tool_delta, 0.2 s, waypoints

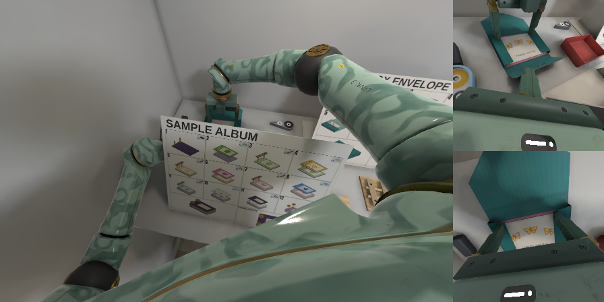R -17 523 488, 0 100 -1, 99 0 -14, 103. L -91 490 347, 63 53 57, 70 -7 -71, 0. Base. Camera 544, 0 85 53, 100 0 0

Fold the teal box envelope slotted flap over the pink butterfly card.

R500502511499499500501 L511478527500495500500 B500500500
